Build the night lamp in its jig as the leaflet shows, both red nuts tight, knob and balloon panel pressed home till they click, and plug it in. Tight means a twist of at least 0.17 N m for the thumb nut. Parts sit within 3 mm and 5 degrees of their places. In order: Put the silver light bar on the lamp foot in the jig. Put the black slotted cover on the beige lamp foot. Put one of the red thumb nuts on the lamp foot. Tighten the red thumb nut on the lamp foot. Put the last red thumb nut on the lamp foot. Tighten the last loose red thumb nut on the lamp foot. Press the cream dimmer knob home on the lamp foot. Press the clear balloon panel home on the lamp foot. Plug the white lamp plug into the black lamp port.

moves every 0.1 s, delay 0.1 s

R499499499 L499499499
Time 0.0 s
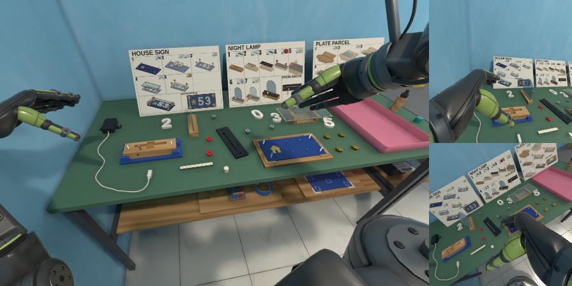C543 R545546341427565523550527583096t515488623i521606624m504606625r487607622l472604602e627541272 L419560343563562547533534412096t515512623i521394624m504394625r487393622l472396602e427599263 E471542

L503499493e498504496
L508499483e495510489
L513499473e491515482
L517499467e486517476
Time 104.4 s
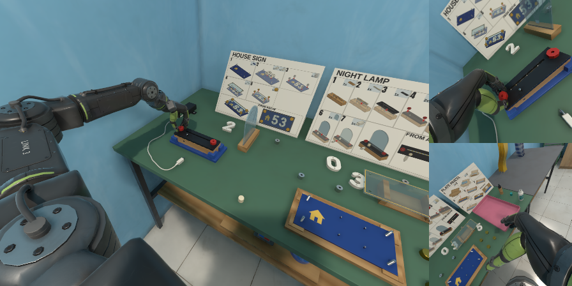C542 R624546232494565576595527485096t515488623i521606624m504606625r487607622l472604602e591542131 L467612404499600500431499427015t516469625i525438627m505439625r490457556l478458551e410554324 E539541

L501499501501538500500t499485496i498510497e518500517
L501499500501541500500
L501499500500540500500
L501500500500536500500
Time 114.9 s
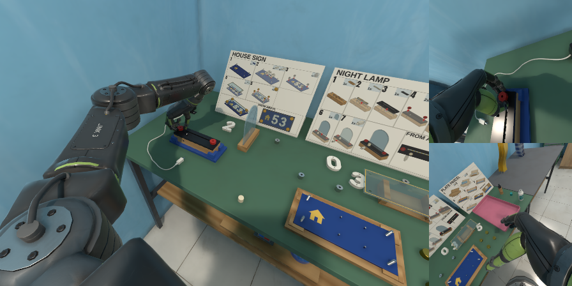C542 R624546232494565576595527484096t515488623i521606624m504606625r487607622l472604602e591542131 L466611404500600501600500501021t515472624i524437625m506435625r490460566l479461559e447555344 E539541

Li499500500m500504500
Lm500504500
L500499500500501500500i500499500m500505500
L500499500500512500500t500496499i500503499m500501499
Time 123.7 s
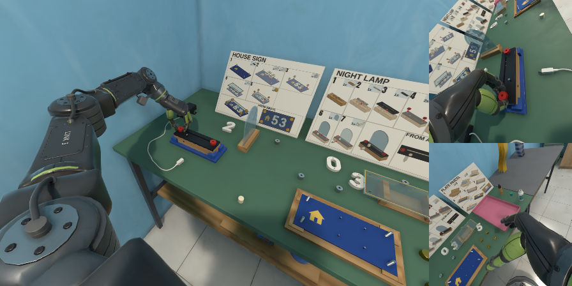C542 R624547232494565576595527484096t515488623i521606624m504606625r487607622l472604602e591542131 L467612404499600501400499507016t516469624i524438626m506438625r490458556l478458551e428556336 E539541

Lt500503500i500496500m500496500r500501500e501495501
Lt500506499i500493499m500494499r500501501l500500501
Lt499508500i499491499m500491499r500502503
Lt499506500i499494500r500501506l501502505
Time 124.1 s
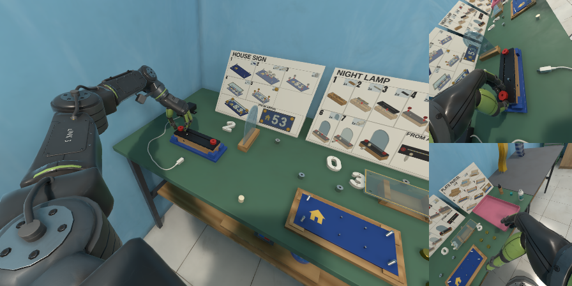C542 R624546232494565576595527484096t515488623i521606624m504606625r487607622l472604602e592542131 L466611404499600501400499508026t517473624i525432625m506433625r490459557l478458552e429555337 E539541

Lm500496500r500501504l500501504
L501500500500496500500t499501500i500501500r500500503
L501499500500484500500i500501500m500501501r500500502l500500502
L500499500500472500500r500500502
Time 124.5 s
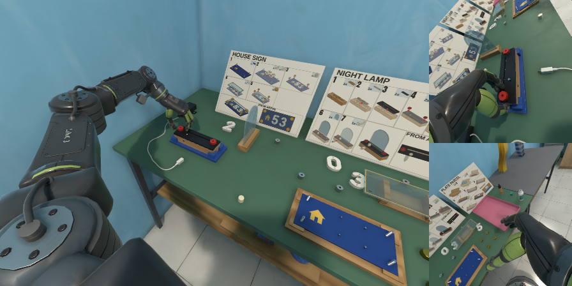C542 R624546232494565576595527484096t515488623i521606624m504606625r487607622l472604602e592542131 L467612404499600501400499502036t516478624i524428625m506427625r490460562l478460556e428555337 E539541

L499498499500464500500r500500502
L499498499500460500500r500500502l500500502
L500498499500460499500r500500502
L501499499500462499500r500500502
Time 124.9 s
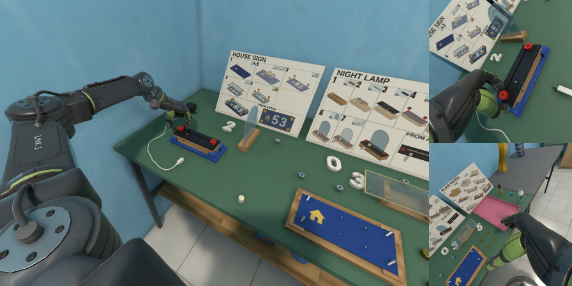C542 R624546232494565576595527485096t515488623i521606624m504606625r487607622l472604602e592542131 L466612404498600501414499449035t515478624i524428626m506428626r490460564l478460558e415553328 E539541

L502499500500464500500l501501501
L501499500500465500500
L501499500500465500500
L501499500501464500500
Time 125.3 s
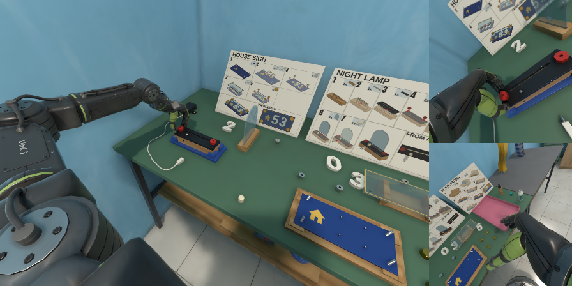C542 R624546232494565576595527484096t515488623i521606624m504606625r487607622l472604602e592542131 L466612404499600500453500412035t515478624i524428626m506428626r490460566l479461559e410553323 E539541

L501500501501461500500
L500500501500458499500
L501500501500455500500e520497518
L501500501500451500500
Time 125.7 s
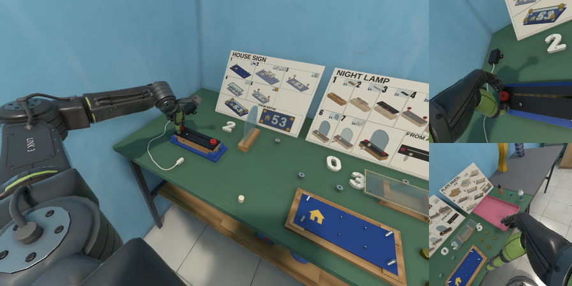C542 R624546232494565576595527484096t515488623i521606624m504606625r487607622l472604602e592542131 L466612404500600501511501401035t515478624i524428626m506428626r490460566l479461559e412553326 E539541

L501500501500449500500
L500501500499448501500e541498525
L500500500499448501500
L501500500499448500500t500499500i500502500m500502500
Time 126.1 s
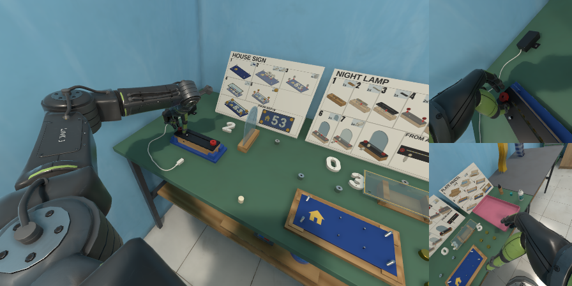C542 R624547232494565576595527484096t515488623i521606624m504606625r487607622l472604602e591542131 L466612404500600501570501429035t515478624i524428626m506428626r490460566l479461559e426553336 E539541

L501501499499454500500t500497499m500503499
L501500498499462500500t500492498i500505499m500505498r500499498l500500498e535502511
L500500499499476500500t500497499i500502499m500502499r500499500l501500500
L500499499499490500500t500501501i500499500m501499501r500500501l500500501
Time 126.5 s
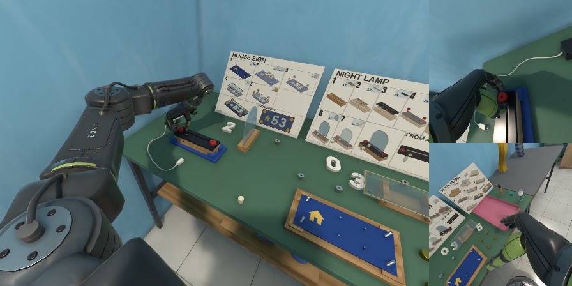C542 R624547232494565576595527484096t515488623i521606624m504606625r487607622l472604602e591542131 L466612404500600501600500495027t515474623i524431625m506432624r490460565l479461559e444554343 E539541

Li500498501r500500501l500500501
Lm500498501
Lt500499500i500501500m500502500
L500499500500500501500t500495500i500506500m500506500
L500499500500498501500
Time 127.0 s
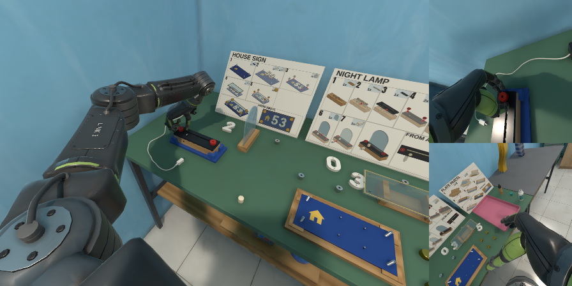C542 R624547232494565576595527484096t515488623i521606624m504606625r487607622l472604602e591542131 L466612404500600501600500499031t515476624i524430626m506430626r490460566l479461560e446554344 E539541

L500499500500497500500t500495500i500506500m500506500
L500499500500497500500t500501500i500506500m500506500
L500499500501499500500t500501500i500506500m500506500
Li500506500m500504500
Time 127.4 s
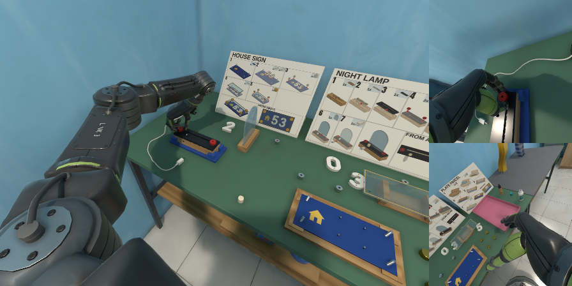C542 R624547232494565576595527484096t515488623i521606624m504606625r487607622l472604602e591542131 L466612404499600500600501503020t515472625i524437626m506438626r490460566l479461559e448555344 E539541

L500499500500501500500t500494499i500502499m500502499
Lt501487497i499503498m500503498r500500498l500500498
L501500500500508500500t502482495i499505497m499505496r500500497l501500497
L500499500500521500500m499506497
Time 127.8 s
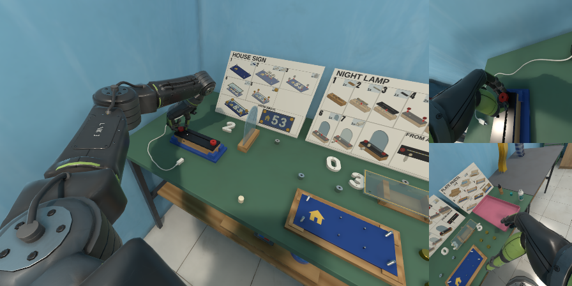C542 R624547232494565576595527484096t515488623i521606624m504606625r487607622l472604602e591542131 L466612404499600501600501502018t515473625i524439626m507440626r490460566l479461559e447554344 E539541

L499498500500534500500t501485496i499508498m499507497r500500497l501499497
L499498500500544500500r500500497
L499498500500550500500l500500498e455495483
L499498499500552500500r500500497l500500498
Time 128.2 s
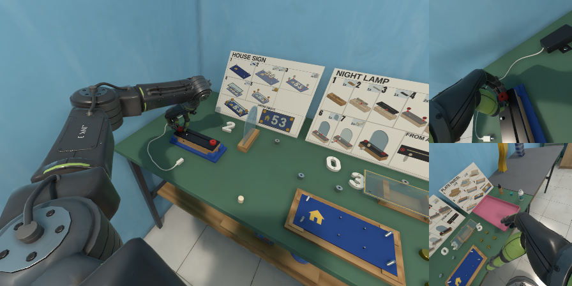C542 R624547232494565576595527484096t515488623i521606624m504606625r487607622l472604602e591542131 L466612404499600501590501456016t516471624i524439625m506440625r490460562l479460555e435554340 E539541

L499498499500551500500
L500498500500552500500r500499497l500499498
L500498500500550500500
L500497499500547499500
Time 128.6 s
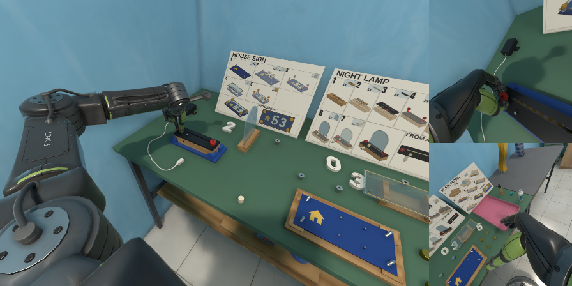C542 R624547232494565576595527485096t515488623i521606624m504606625r487607622l472604602e591542131 L467612404498600501531501405016t516471624i525439626m506440625r490460559l479460553e417553330 E539541

L499497500500544499500t499486496i498508497r500499498l500499498
L499498500500539500500
L499498500500536500500
L499498500499535500500i498509497r499499499
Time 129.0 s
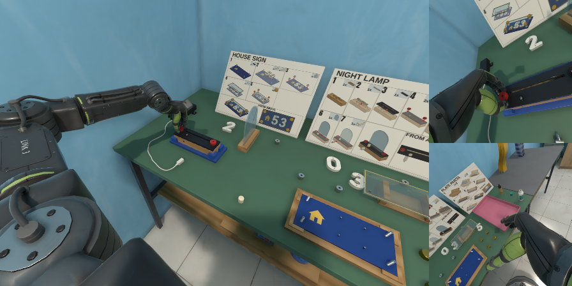C542 R624547232494565576595527484096t515488623i521606624m504606625r487607622l472604602e591542131 L467612404498600501465500406016t516470624i524439626m506440625r490458556l478459551e410553323 E539541

L499498500499534500500
L499498500500534499500
L499498500500535499500
L499498500499539500500e522500519
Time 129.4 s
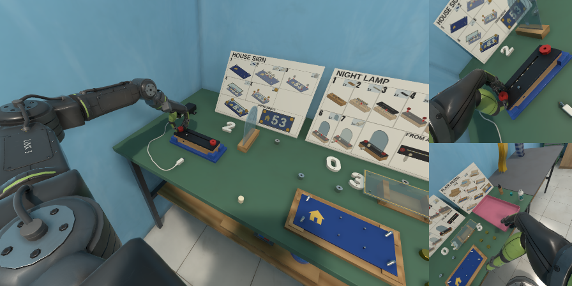C542 R624547232494565576595527484096t515488623i521606624m504606625r487607622l472604602e591542131 L467612404498600501423500437016t516470624i524438626m505440625r490458556l478458551e411554325 E539541

L500499500499542500500
L500499501500539500500t498488497i498510497m501508497r500499500
L500499500499532500500t498490497i498508497m500506497
L500498500499520500500t499496499i499503499m500502499r500499500
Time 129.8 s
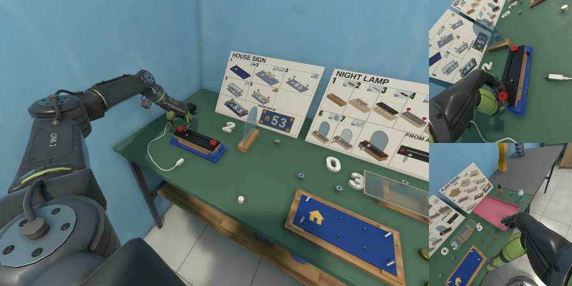C542 R624547232494565576595527484096t515488623i521606624m504606625r487607622l472604602e591542131 L467613404499600502400499491016t516469624i524438626m506439626r490458556l478458551e423555334 E539541

L499498500t500501500i500499500m499499500r500501500
Lt501503500i500497500m500497500r500501500
Lt500505500i500495500m500495500
Lt500509500i500490499m500489499r500501504l500501501
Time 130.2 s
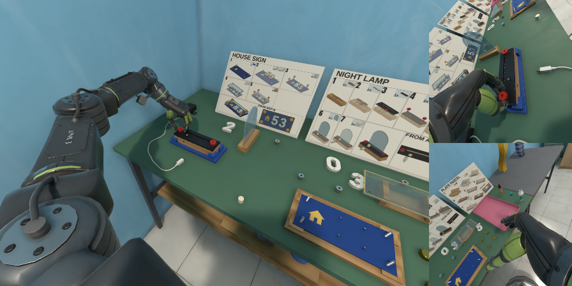C542 R624547232494565576595527484096t515488623i521606624m504606625r487607622l472604602e591542131 L467613404499600501400499509020t516471624i524436626m505437626r490458556l478458551e430556337 E539541

Lt499506500i499491499m501489499l501502506
Li499495500m501493500r500501507l500501504
L501499499500498500500i499500500m501499500r500501505l500501503
L501499499500488500500i500502500m500502500r500501505l501502503
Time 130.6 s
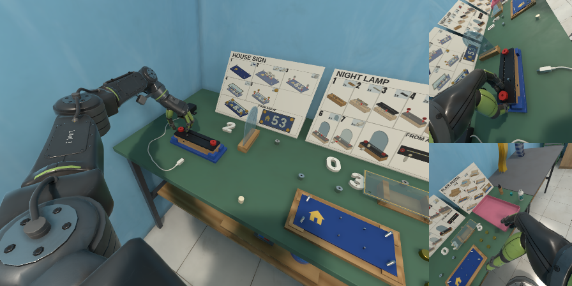C542 R624547232494565576595527484096t515488623i521606624m504606625r487607622l472604602e591542131 L466612404499600501400499508036t515478624i524427625m506427625r490459560l478460554e430556337 E539541

L500499500500476500500r500500502l501502503
L499498500500466500500r500500502
L499498499500460499500
L500498499501460499500r500500501l500499501
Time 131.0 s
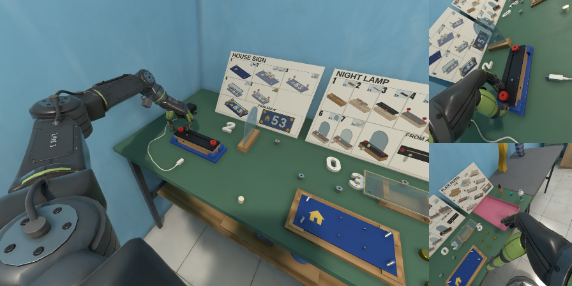C542 R624547232494565576595527484096t515488623i521606624m504606625r487607622l472604602e591542131 L466613404498600500403498476036t515479624i524428625m506428625r490460565l479462558e420555331 E539541

L501499499501463500500
L502499500500465500500l500499501
L502499500500465499500
L501499500500465499500
